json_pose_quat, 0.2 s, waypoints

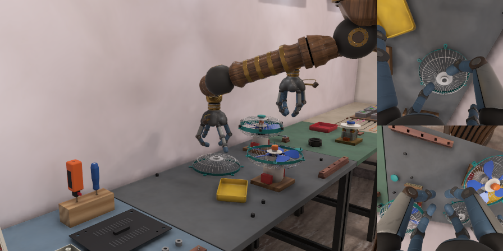R 513 -232 290, 0 0 -100, 52 85 0, 38, tips 0 -29 179, 29 0 179, 1 29 179, -28 0 179. L 748 74 138, -2 0 -100, 50 87 -1, 46, tips 0 33 163, 146 0 157, 0 -33 163, -144 0 160. Base. Camera -298 1415 653, 65 -72 -24, -74 -67 0
{"right": {"position": [0.513, -0.232, 0.290], "rotation": [0.003, -0.271, -0.963, -0.001], "gripper": 0.038, "thumb": [0.000, -0.029, 0.179], "index": [0.029, 0.000, 0.179], "middle": [0.001, 0.029, 0.179], "ring": [-0.028, 0.000, 0.179]}, "left": {"position": [0.748, 0.074, 0.138], "rotation": [0.009, -0.259, -0.966, 0.001], "gripper": 0.046, "thumb": [0.000, 0.033, 0.163], "index": [0.146, 0.000, 0.157], "middle": [0.000, -0.033, 0.163], "ring": [-0.144, 0.000, 0.160]}, "base": [0.000, 0.000, 0.000]}

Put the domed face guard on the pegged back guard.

{"right": {"position": [0.527, -0.294, 0.291], "rotation": [0.001, -0.271, -0.962, 0.002]}, "left": {"position": [0.773, 0.028, 0.112], "rotation": [0.001, -0.264, -0.965, 0.001], "index": [0.145, 0.000, 0.158], "ring": [-0.147, 0.000, 0.157]}, "base": [0.000, 0.000, -0.001]}
